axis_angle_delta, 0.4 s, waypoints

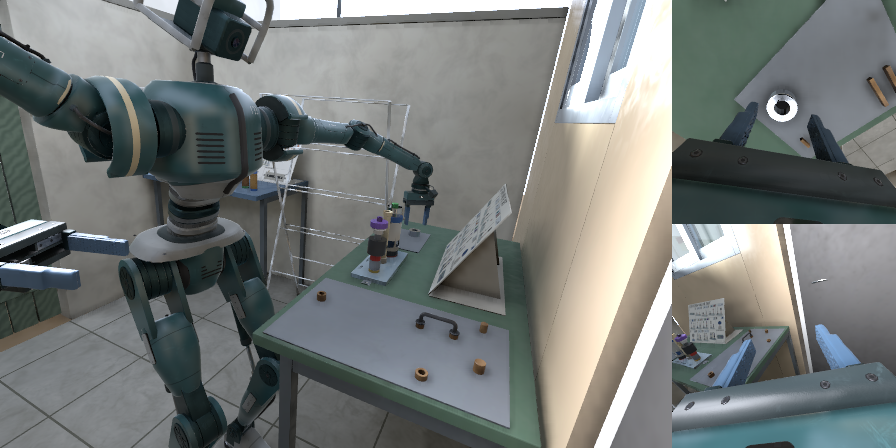R 319 -362 265, 82 57 -4, 57 -82 0, 80. L 283 748 58, 2 -1 -100, -72 -69 0, 66. Base. Camera 766 -505 458, -54 78 -31, 81 59 7

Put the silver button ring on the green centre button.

right position: 0.0 0.0 0.0
left position: 0.0 0.2 -2.6; rotation: -0.65 -0.63 0.43 0.1
base: 0.0 0.0 0.0
